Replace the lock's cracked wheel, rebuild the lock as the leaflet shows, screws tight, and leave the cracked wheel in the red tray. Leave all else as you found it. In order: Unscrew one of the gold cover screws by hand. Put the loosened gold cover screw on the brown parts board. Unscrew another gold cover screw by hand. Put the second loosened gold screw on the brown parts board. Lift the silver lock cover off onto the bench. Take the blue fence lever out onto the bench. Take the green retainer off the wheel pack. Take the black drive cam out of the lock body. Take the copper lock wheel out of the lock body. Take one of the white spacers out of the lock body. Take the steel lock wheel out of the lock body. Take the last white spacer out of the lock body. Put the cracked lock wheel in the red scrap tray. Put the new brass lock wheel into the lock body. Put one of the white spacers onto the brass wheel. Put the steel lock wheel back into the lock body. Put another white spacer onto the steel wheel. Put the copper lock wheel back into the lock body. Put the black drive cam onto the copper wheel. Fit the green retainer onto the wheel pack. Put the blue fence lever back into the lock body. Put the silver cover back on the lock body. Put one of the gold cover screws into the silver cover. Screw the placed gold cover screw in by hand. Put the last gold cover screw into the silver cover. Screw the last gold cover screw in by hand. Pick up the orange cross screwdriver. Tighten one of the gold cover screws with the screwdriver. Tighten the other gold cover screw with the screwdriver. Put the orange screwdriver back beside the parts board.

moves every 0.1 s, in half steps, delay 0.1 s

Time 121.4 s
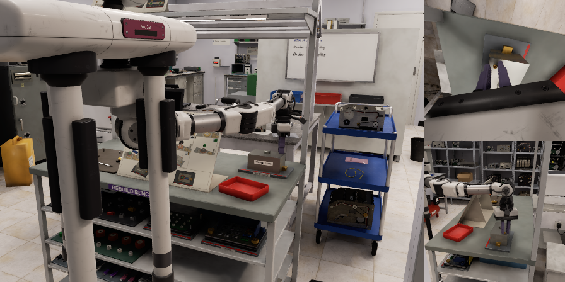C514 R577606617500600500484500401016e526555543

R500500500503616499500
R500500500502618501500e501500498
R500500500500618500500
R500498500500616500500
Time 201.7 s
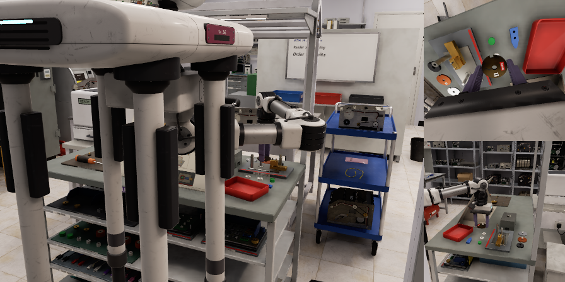C514 R553606587500600501453501412053e570559499

R448542387499504502500e486530395
R442538399499504502500e482524413
R443528417
R456518443497502501500
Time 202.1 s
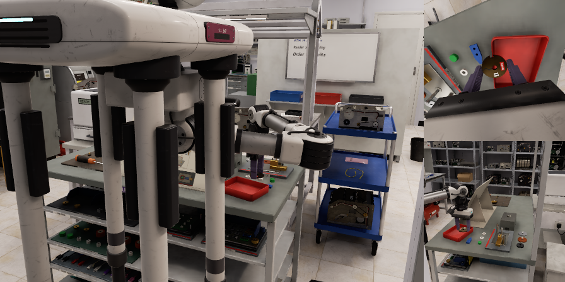C514 R542614563500600501451501413053e568564477

R473510468
R487504485
hold
hold
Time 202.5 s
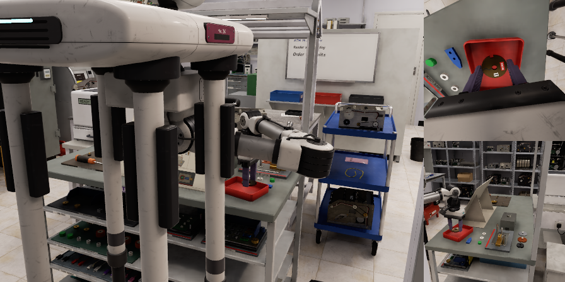C514 R536617554500600500450500414053e566567470

R499500502
hold
hold
hold
R499508502
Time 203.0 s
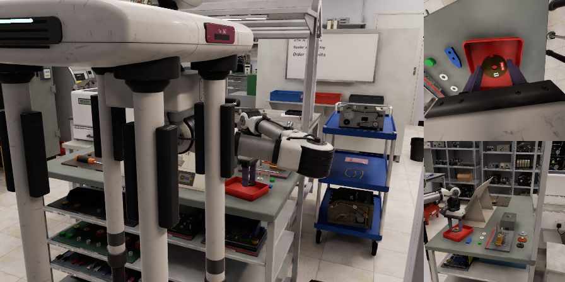C514 R535617554500600500450500413053e566567471

R497518503
R497530503
R498536504
R499530502
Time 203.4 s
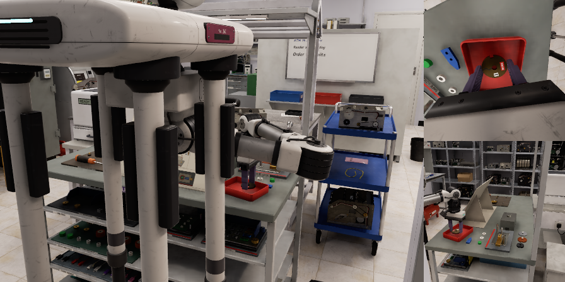C514 R535621555500600499450499413053e566569471

R500520500
R500512500
R500506500502500501510
hold
